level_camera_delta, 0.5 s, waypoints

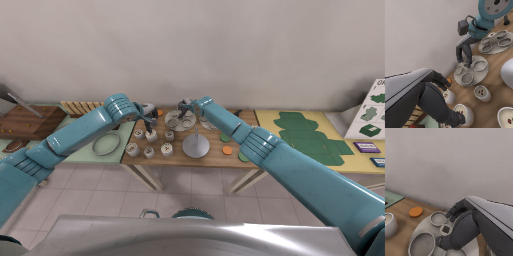R -70 529 506, -56 83 2, 4 0 100, 49, tips 15 15 124, 21 78 126, 4 79 125. L -181 458 370, 0 100 0, -9 0 -100, 70, tips 15 -4 125, 21 -89 125, 4 -89 125. Base. Head 2 53. Camera 1371, 0 80 60, 100 0 0

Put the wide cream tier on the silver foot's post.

R502524501501500500501t499500500i500500500m500500500 L500500500t500500500i500500500m500500500
